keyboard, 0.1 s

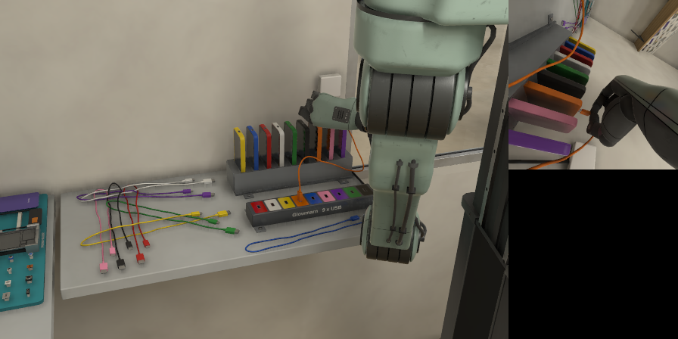R 152 568 1401, -22 14 96, -96 -20 -19, 0, tips 22 50 129, 25 63 132, 8 54 75, -14 52 67. Camera 1612, 0 47 88, 100 1 0

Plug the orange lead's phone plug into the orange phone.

> f2 thumb 0 1 -1 index 0 -2 -1
